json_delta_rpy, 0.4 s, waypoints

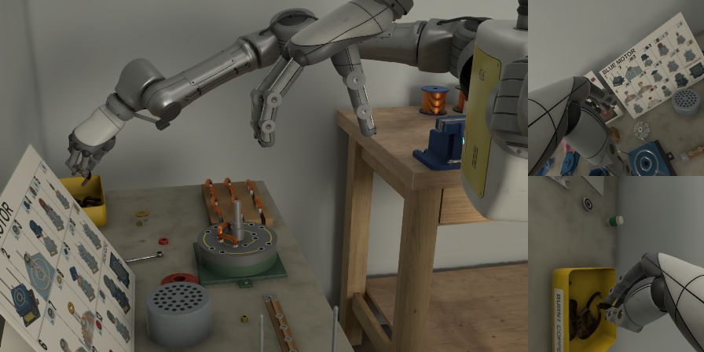R 896 -146 120, 48 -37 -80, 44 89 -14, 3, tips 17 40 134, 25 59 136, 7 60 135, -11 47 60. L 368 350 375, 0 0 -100, -92 -39 0, 104, tips 9 10 133, 25 -112 135, 6 -113 135, -11 -113 131. Base. Camera 321 1020 566, 15 -92 -35, -99 -16 0

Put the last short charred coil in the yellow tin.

{"right": {"position": {"x": 48.8, "y": -16.5, "z": -34.6}, "rotation": {"roll": -0.7, "pitch": -5.9, "yaw": -11.2}, "grip": 0.00, "thumb": {"thumb_x": -1.0, "thumb_y": 12.0, "thumb_z": -4.0}, "index": {"index_x": -0.9, "index_y": -6.3, "index_z": -2.9}, "middle": {"middle_x": 0.1, "middle_y": -4.2, "middle_z": -2.1}, "ring": {"ring_x": 0.0, "ring_y": 0.1, "ring_z": 0.0}}, "left": {"position": {"x": -0.1, "y": 0.2, "z": -0.2}, "rotation": {"roll": -0.1, "pitch": -0.1, "yaw": 0.0}}, "base": {"forward": -0.2, "left": 0.1, "turn_left": 0.0}}
